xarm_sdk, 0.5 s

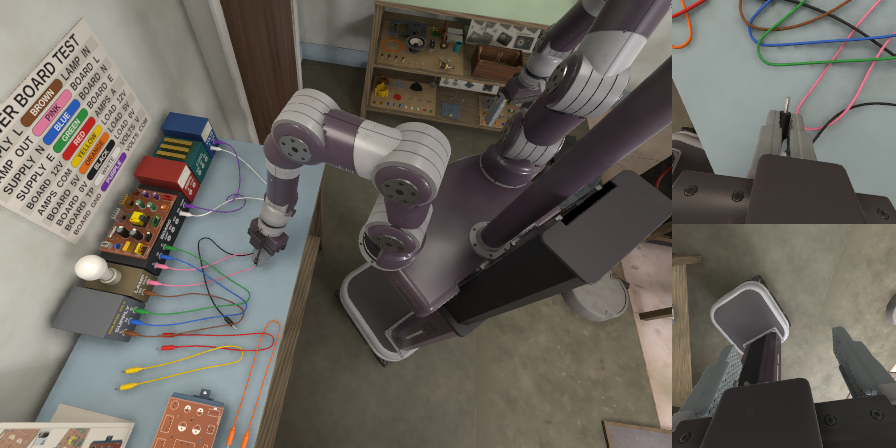R 189 -354 225, 0 0 -100, -35 -94 0, 94. L 258 439 64, -12 49 -86, 98 21 -1, 11. Base. Camera -81 448 872, 35 -27 -90, -56 -83 4
right.set_servo_cartesian([188.9, -353.5, 225.5, 179.8, 0.0, -20.4])
right.set_gripper_position(850)
left.set_servo_cartesian([257.5, 438.9, 63.5, -179.3, -30.3, 102.0])
left.set_gripper_position(97)
base.move(0.0, 0.0, 0.0)

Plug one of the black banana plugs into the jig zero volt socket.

right.set_servo_cartesian([188.8, -353.5, 225.5, 179.7, 0.0, -20.4])
left.set_servo_cartesian([323.0, 457.3, 73.4, -179.4, -30.2, 81.2])
left.set_gripper_position(0)
base.move(-0.2, 0.1, 0.0)
